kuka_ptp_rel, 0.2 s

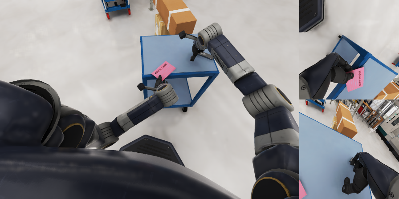R joints 10 67 -67 56 35 -66 44, 677 -57 673, -2 1 -100, 100 0 -2, 28, tips 16 17 106, 16 76 107, 6 44 75, -10 40 67, -22 39 59. L joints -4 10 -40 100 -30 -87 -136, 488 84 643, 96 16 -21, 23 -14 96, 0, tips 15 -37 125, 21 -52 126, 4 -51 126, -13 -51 122, -28 -53 110. Torso joints 358. Camera 93 18 1198, 42 13 -90, 30 -96 0

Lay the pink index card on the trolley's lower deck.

R: PTP_REL {A1 -1.85, A2 2.02, A3 0.78, A4 -8.50, A5 -1.71, A6 1.22, A7 1.79}
L: SET_thumb({thumb_x 1.5, thumb_y -11.7, thumb_z -5.1})
L: SET_index({index_x -0.8, index_y 7.2, index_z -2.8})
L: SET_middle({middle_x -0.1, middle_y 2.9, middle_z -2.1})
L: SET_ring({ring_x 0.0, ring_y 2.1, ring_z 0.1})
L: SET_little({little_x -0.1, little_y 1.7, little_z 0.0})
